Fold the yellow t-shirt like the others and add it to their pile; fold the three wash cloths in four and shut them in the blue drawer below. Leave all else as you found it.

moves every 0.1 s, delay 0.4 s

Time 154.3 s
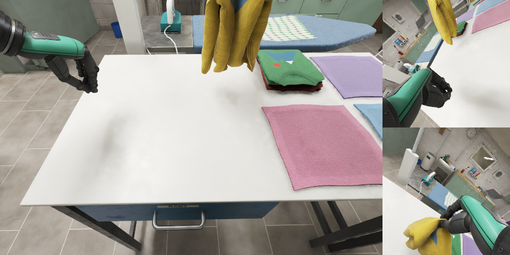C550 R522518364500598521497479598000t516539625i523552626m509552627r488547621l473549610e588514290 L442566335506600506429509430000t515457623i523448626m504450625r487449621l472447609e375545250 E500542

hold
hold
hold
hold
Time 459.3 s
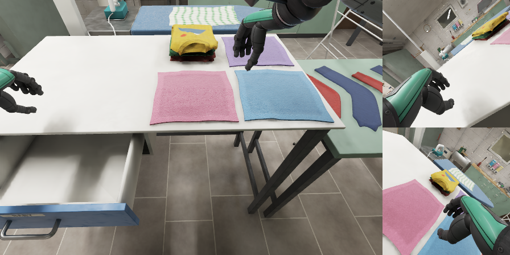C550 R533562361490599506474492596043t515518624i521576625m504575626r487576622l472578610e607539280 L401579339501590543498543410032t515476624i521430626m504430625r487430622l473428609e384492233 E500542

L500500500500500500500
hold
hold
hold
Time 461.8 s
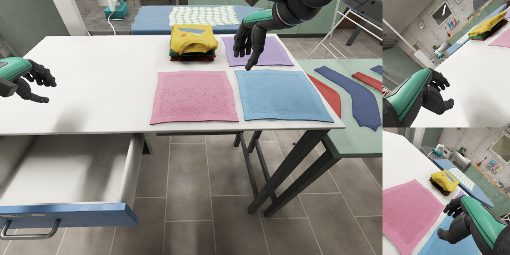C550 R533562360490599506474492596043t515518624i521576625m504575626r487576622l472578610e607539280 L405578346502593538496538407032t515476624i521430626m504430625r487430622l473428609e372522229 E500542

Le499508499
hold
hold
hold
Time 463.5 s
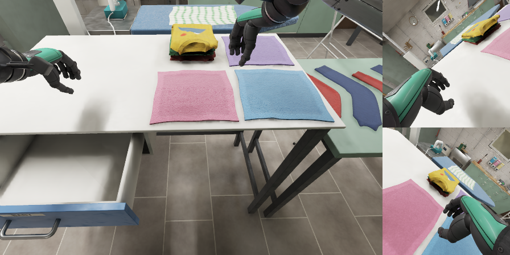C550 R531565370491600503477495597038t515520624i521573625m504573625r487574622l472576610e598540287 L422578358505596528492529404032t515476624i521430626m504430625r487430622l473428609e375543250 E500542

R495512523499503499500t500504500i500498500m500498500l500499500 L542501530493502499500
R494511522499502499500t500499500i499500500m500499500r500499500l500498500 L541501529494502500500
R495511520499502499500t500500501i500499500 L538501527495502500500
R496511518t500499500r500499500 L535502524495501500500
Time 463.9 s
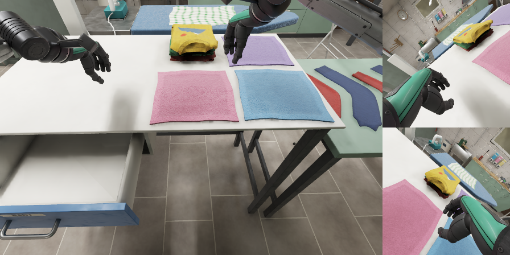C550 R529569379492600501479498598035t515522624i521572625m504572625r487573622l472575610e592540291 L438579369507598520490521403032t515476624i521430626m504430625r487430622l473428609e383548266 E500542

R496511515499501500500t500501500 L530502521495501500500
R497511512499501500500 L526503519496500500500
R497512509 L521504516497500500500e527493516
R498513507500501499500 L519507513497500500500
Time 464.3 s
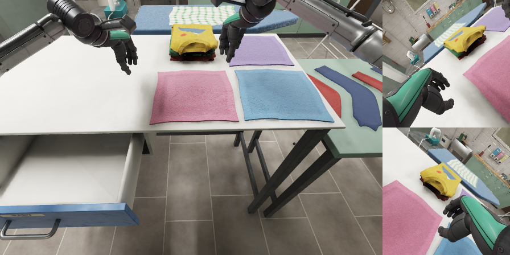C550 R527574388493600498482501598033t515523624i521571625m504571625r487572622l472574610e582541296 L455580381508599510487511401032t515476624i521430626m504430625r487430622l473428609e399549283 E500542

R498515506500501500500 L517509513497500500500
R498516506499501500500 L517513512497500501500
R498516506499501500500 L516513511497500501500
R498514505 L514513510497500500500
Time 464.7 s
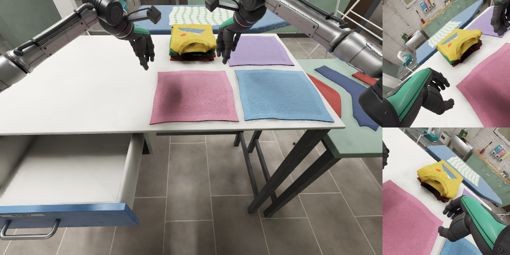C550 R525579394493600496483502599032t515523624i521570625m504571625r487571622l472573610e575541298 L466581388508600503487504401032t515476624i521430626m504430625r487430622l473428609e413548292 E500542

R499512503 L509510507498500500500
R499507501 L506507504
R499503500 L503503502
R500500500500501500500
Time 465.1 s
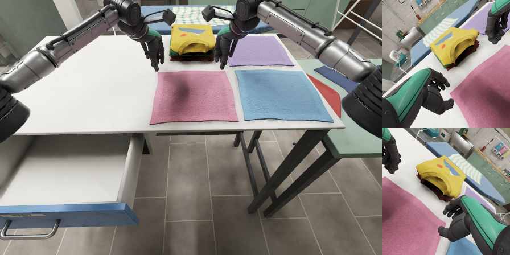C550 R525586396493600495485504599032t515523624i521570625m504571625r487571622l472573610e570543299 L473586393507600498486499401032t515476624i521430626m504430625r487430622l473428609e424547297 E500542

hold
R500499500
L500500499
R499501499 L501501499
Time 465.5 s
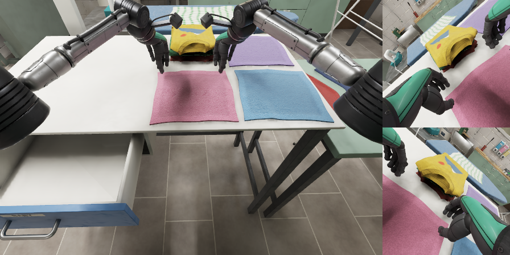C550 R524589397493600495485504599032t515523624i521570625m504571625r487571622l472573610e569545299 L476589396507600496486497401032t515476624i521430626m504430625r487430622l473428609e430547298 E500542

R499502499 L501503499
R500504499 L503504499
R500505500 L503506498
R500506499 L503506498
R500506499 L502506499
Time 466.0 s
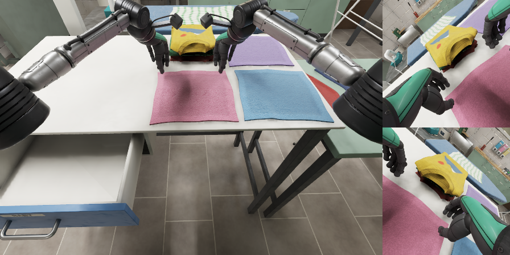C550 R524590397493600495486504599032t515523624i521570625m504571625r487571622l472573610e568545299 L476590396507600496486497401032t515476624i521430626m504430625r487430622l473428609e430547298 E500542

R500505499 L501504499
R500504500e501498500 L501504499
R500503500 L500502500
hold
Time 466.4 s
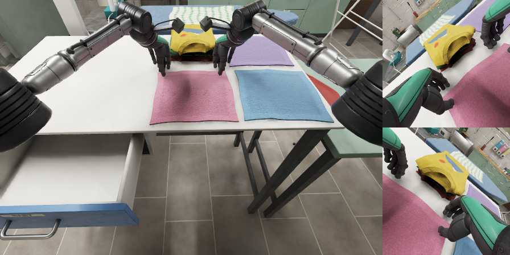C550 R524592397493600495486504599032t515523624i521570625m504571625r487571622l472573610e568546299 L477592395507600496486497401032t515476624i521430626m504430625r487430622l473428609e430548298 E500542

L500501500
hold
Rt500502500r500495500l500495500 Lt501498500i500502500r500504500l500504500
R500501499t501510498i500496499m500498499r500494500l500494500 Lt501492499i500504499m500502500r500506500l500506500
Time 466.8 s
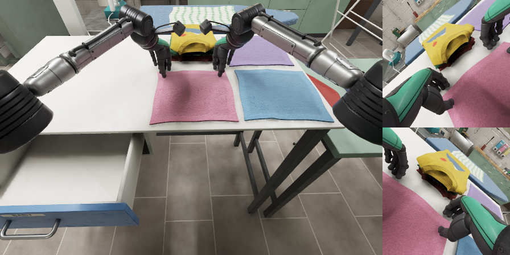C550 R524593397493600496486504599032t515523624i521570625m504570625r487571622l472573610e569545299 L477593395507600496486497401031t515476624i521430626m504430625r487430622l473428609e430549298 E500542

Rt501518495i499491498m500495499 L500501499t501486497i500507498m500504499
Rt502521493i499489497m500494498r500497500l501497500 Lt501485496i499508498m500504499r500503500l500503500
Rt502520492i500489497m500494498 Lt502479493i499511497m501507498r500502500l500502500
R501500499t502519492i500488497m500493498r500497500l500497500 L499500499t502480492i499512497m501507498r500502500l499502500
R501500497t502518491i500488496m500493498 L499500497t502479491i500513496m500507498r500503500l499503500
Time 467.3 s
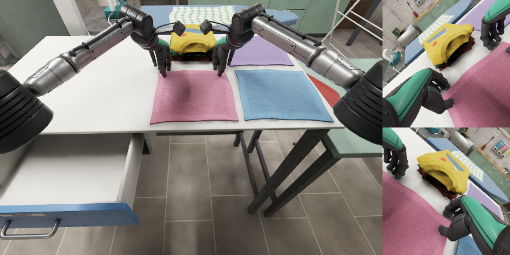C550 R524593397493600495486504599025t515529624i521568625m504569625r487566622l472568610e569545299 L477593395507600496486497401025t515472624i521433625m504431625r487434622l473432609e430549298 E500542

R501500496t502518492i499487496m500493499r500497500l500497500 L499500496t501485493m500505499r500503500l500503500
R501500496t502520490i499485495m500493499r500497500l500497500 L499501496499500500500t502481491i500516495m500506499r500503500l500503500
R501500496r500497500l500497500 L499501496t501482492i499516495r500503500l500503500
R501500496t503522489i499482494m501492498r500496500l500496500 L499501496t502478489i499518494m500507498r500503500l500503500
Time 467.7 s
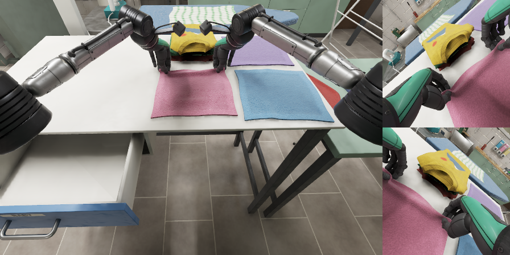C550 R524593397493600495486504599002t517544619i521560623m504562623r487563622l472565610e569545299 L477593394507600496486497401003t517456620i520439624m505438623r487437622l472435609e429549298 E500542

R501500495t503523488m501492497 L499501495t502476487i499520492m500508497r500503500l500503500
R501500496i500481493m500491497 L498501496t502475486i499521492m500508497r500503500l500503500
Rt503525486i500480492r500498500l500498500
Rm500491496 Li497522492m501508497r500502500l500502500
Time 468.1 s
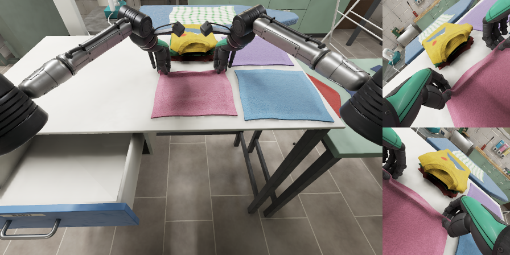C550 R524593395493600495486504599001t517545620i521561624m504560624r487560622l472562610e571546298 L477593393507600496486497401001t518455620i521439625m504441624r487441622l472439609e428550297 E500542

Ri499479492m501490496r500498500l500498500 Lt501474485
Li499523491r500502500l500502500
Lm500507497
Rt503526486r500499500 Lt501473485i497523490m500508497l500502500
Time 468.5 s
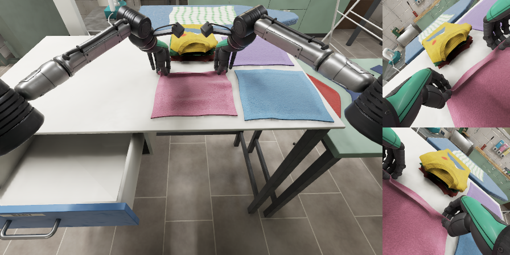C550 R524593394493600495486504599000t517545620i520561625m504559625r487556622l472558610e573546298 L477593392507600496486497401000t519455621i522439625m504443624r487444622l472442609e426550297 E500542

Rl500499500 Li490519492m500508497r500501500
Rt502527485i498479491m500490495 Lt500472484r500502500
Ri498478491m500489495r500499500 Li493522491l500501500
R500501500t502527485i497478491 Li498524490m501509497
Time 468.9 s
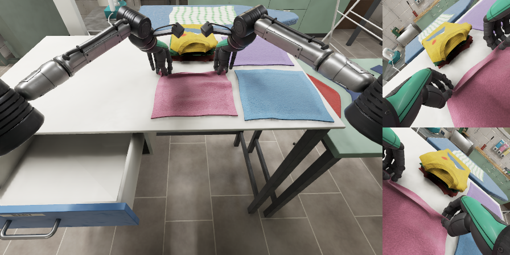C550 R524593394493600495486504599000t517544621i522560625m504559625r487555622l472557610e573546298 L477593392507600495486496401000t521455621i530443625m504444623r487446622l472444609e426550297 E500542

Rl501499500 Lt501478487i500523490l500501500
Rr500499500 Lr500501500l500501500
Rt504527485i498477491 Lm500508496l500502500
Lr500501500
